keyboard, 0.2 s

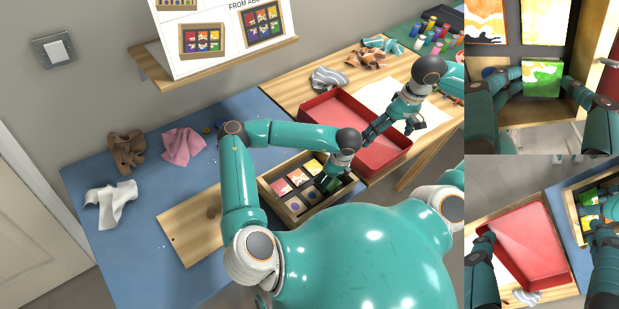R 480 666 617, 0 100 0, -97 0 -26, 126, tips 0 -75 146, 12 74 147, -12 74 147. L 348 828 565, 11 98 14, 82 -17 55, 52, tips 0 35 146, 12 -34 147, -12 -34 147. Base. Camera 862, 3 78 63, 100 -3 0

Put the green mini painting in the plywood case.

L> z3 thumb 0 6 0 index 0 -4 0 middle 0 -4 0
